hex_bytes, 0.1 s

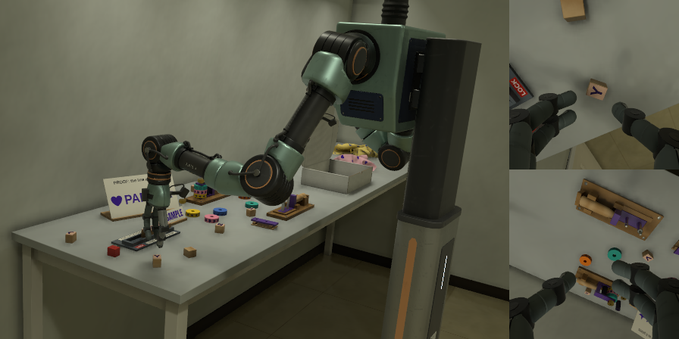R 187 325 1928, -30 91 30, -14 27 -95, 38, tips 0 -28 146, 12 27 147, -12 27 147. L -214 509 1356, 0 100 0, 48 0 -87, 38, tips 0 28 146, 12 -27 146, -12 -27 147. Base. Camera 1346, 2 22 97, 100 -8 0

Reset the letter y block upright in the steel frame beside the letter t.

800800800800800800B1D8008008008008008008008008007F8808828800800800B36800800800800800800800800800800800800
